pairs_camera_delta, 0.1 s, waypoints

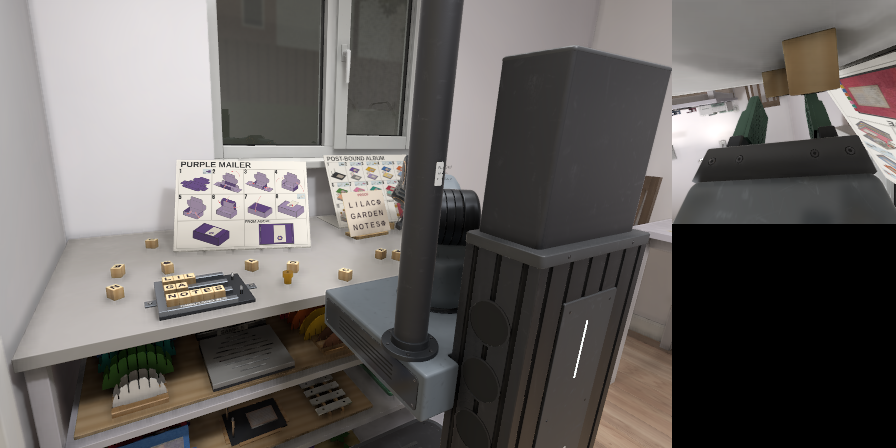R 350 -34 1482, 55 43 71, -71 -21 67, 48. Base. Camera 1119, 3 -97 -26

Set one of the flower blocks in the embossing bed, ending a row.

position x=+4 y=+6 z=+5 rotation rx=-0.1 ry=-0.4 rz=-0.3 grip=-24 | base forward=+0 left=+0 turn_left=+0.0
